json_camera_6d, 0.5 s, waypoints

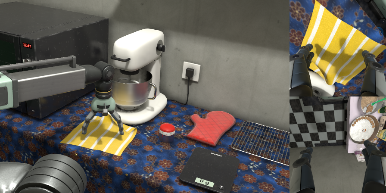R -112 321 457, -6 90 42, 47 -35 81, 126, tips 0 -75 146, 12 74 147, -12 74 147. L -161 131 1297, -6 90 42, -99 1 -16, 126, tips 0 73 146, 12 -71 147, -12 -71 147. Camera 1485, 6 -90 -43
{"right": {"position": [-0.112, 0.321, 0.457], "rotation": [-0.881, -0.246, 0.404, 0.470, -0.350, 0.811], "gripper": 0.126, "thumb": [0.000, -0.075, 0.146], "index": [0.012, 0.074, 0.147], "middle": [-0.012, 0.074, 0.147]}, "left": {"position": [-0.161, 0.131, 1.297], "rotation": [0.153, 0.428, -0.891, -0.986, 0.012, -0.164], "gripper": 0.126, "thumb": [0.000, 0.073, 0.146], "index": [0.012, -0.071, 0.147], "middle": [-0.012, -0.071, 0.147]}}

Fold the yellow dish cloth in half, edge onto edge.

{"right": {"position": [-0.113, 0.321, 0.457], "rotation": [-0.881, -0.246, 0.404, 0.470, -0.351, 0.810], "gripper": 0.126, "thumb": [0.000, -0.075, 0.146], "index": [0.012, 0.074, 0.147], "middle": [-0.012, 0.074, 0.147]}, "left": {"position": [-0.165, 0.165, 1.310], "rotation": [0.153, 0.428, -0.891, -0.986, 0.012, -0.163], "gripper": 0.126, "thumb": [0.000, 0.073, 0.146], "index": [0.012, -0.071, 0.147], "middle": [-0.012, -0.071, 0.147]}}
